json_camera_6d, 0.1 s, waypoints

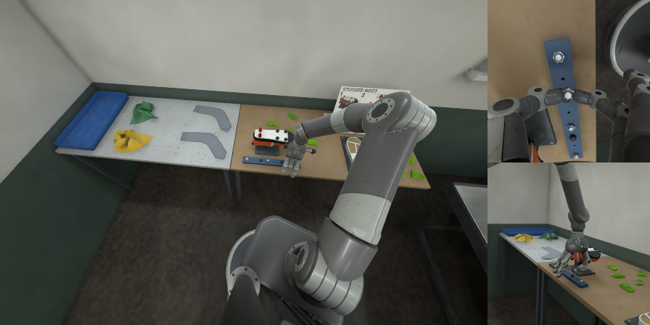R 284 -9 1010, 0 49 87, -29 83 -47, 11, tips 0 -19 157, 30 94 177, 0 16 159, -30 95 177. Camera 934, 0 -50 -87
{"arm": {"position": [0.284, -0.009, 1.010], "rotation": [0.958, 0.248, -0.144, -0.286, 0.833, -0.473], "gripper": 0.011, "thumb": [0.000, -0.019, 0.157], "index": [0.030, 0.094, 0.177], "middle": [0.000, 0.016, 0.159], "ring": [-0.030, 0.095, 0.177]}}

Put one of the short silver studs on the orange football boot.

{"arm": {"position": [0.268, -0.027, 0.962], "rotation": [0.797, 0.521, -0.305, -0.604, 0.690, -0.399], "gripper": 0.000, "thumb": [0.000, -0.011, 0.153], "index": [0.030, 0.094, 0.177], "middle": [0.000, 0.002, 0.152], "ring": [-0.030, 0.095, 0.177]}}
